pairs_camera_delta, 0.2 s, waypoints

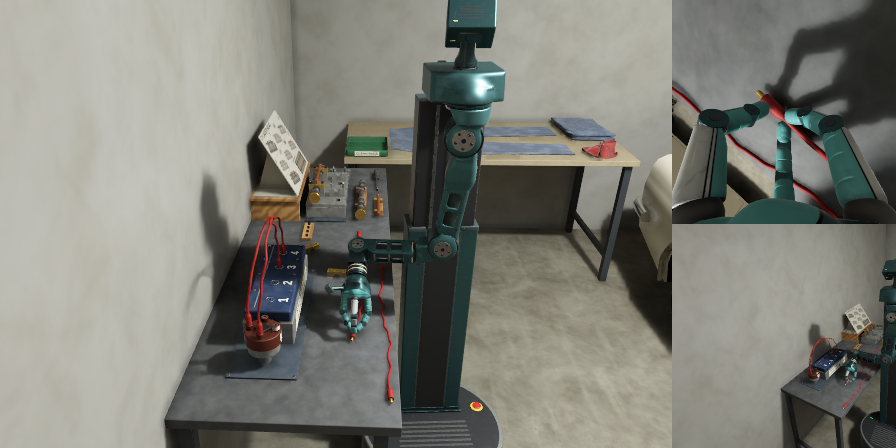R 57 315 1718, -4 100 2, 11 -1 99, 16, tips 0 -29 152, 9 5 151, -9 5 151. Base. Camera 1069, -1 -90 -44

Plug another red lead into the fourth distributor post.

position x=-11 y=-33 z=-14 rotation rx=+5.8 ry=+1.5 rz=-0.1 grip=-15 thumb thumb_x=+0 thumb_y=+0 thumb_z=-1 index index_x=-14 index_y=-8 index_z=-9 middle middle_x=+16 middle_y=-9 middle_z=-10 | base forward=+0 left=+0 turn_left=+0.0
